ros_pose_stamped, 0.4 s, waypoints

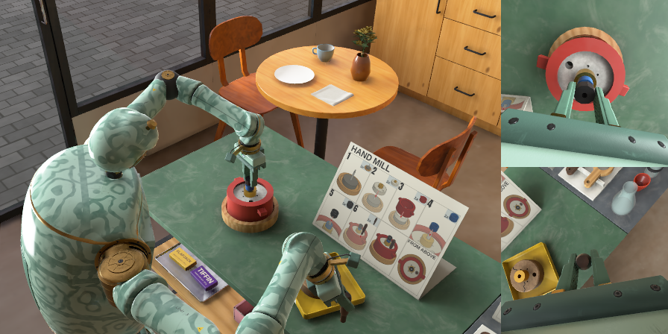R 580 -339 990, 54 -12 -83, -20 -98 1, 21. L 524 264 907, 1 0 -100, -29 96 -1, 30. Base. Camera 116 -1107 2034, 23 77 -60, 96 -29 0
right_pose: {position: {x: 0.5798, y: -0.3390, z: 0.9901}, orientation: {x: 0.953, y: -0.096, z: 0.286, w: 0.033}}
right_gripper: {position: 0.0209}
left_pose: {position: {x: 0.5236, y: 0.2640, z: 0.9067}, orientation: {x: -0.148, y: 0.989, z: -0.003, w: 0.007}}
left_gripper: {position: 0.0299}
base: {forward: 0.0000, left: 0.0000, turn_left: 0.000}

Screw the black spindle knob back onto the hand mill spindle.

right_pose: {position: {x: 0.5795, y: -0.3390, z: 0.9903}, orientation: {x: 0.953, y: -0.096, z: 0.286, w: 0.033}}
right_gripper: {position: 0.0000}
left_pose: {position: {x: 0.5233, y: 0.2640, z: 0.9060}, orientation: {x: 0.321, y: 0.947, z: 0.003, w: 0.007}}
left_gripper: {position: 0.0202}
base: {forward: -0.0001, left: 0.0000, turn_left: 0.000}
